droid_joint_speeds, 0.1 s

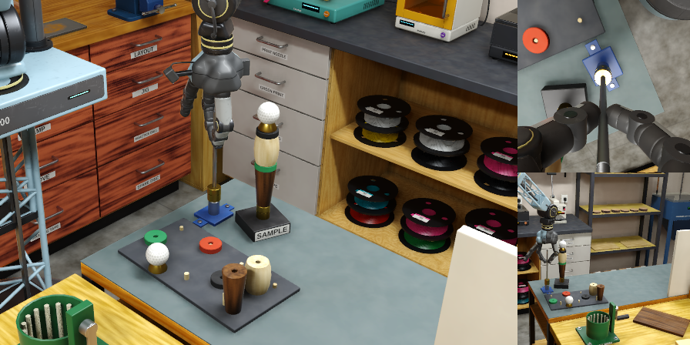R joints 14 21 36 116 -16 48 -120, 594 150 1072, 0 0 -100, -87 50 0, 2, tips 0 -14 176, 30 112 167, 0 11 178, -30 113 167. Torso joints 532. Base. Camera 1508 -875 1760, -54 69 -49, 77 63 4

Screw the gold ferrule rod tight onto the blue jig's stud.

[-0.28, -0.04, -0.32, -0.02, 0.15, 0.01, 1.34, 1.00, 0.000, 0.000, 0.000, 0.000, -0.023, 0.017, 0.000, 0.000, 0.000, 0.000, -0.025, 0.014, 0.000, 0.000, 0.000, 0.00]
